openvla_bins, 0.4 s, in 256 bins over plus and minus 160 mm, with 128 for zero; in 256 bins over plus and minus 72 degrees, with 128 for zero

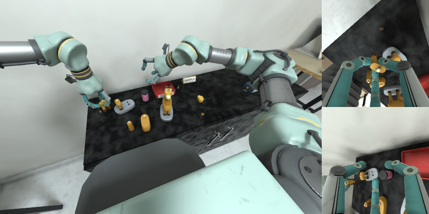R -62 -169 556, -67 11 74, 62 63 47, 51, tips 0 -34 146, 29 17 146, -29 17 147. L -273 -18 507, 0 64 77, -26 -74 62, 19, tips 0 17 146, 14 -9 145, -16 -10 146. Base. Camera 505, 0 -63 -78

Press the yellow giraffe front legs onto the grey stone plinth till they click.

128 128 127 128 128 128 93 128 128 128 128 128 128 128 128 128 151 99 137 127 174 183 7 128 125 126 125 130 126 131 130 126 128 128 128
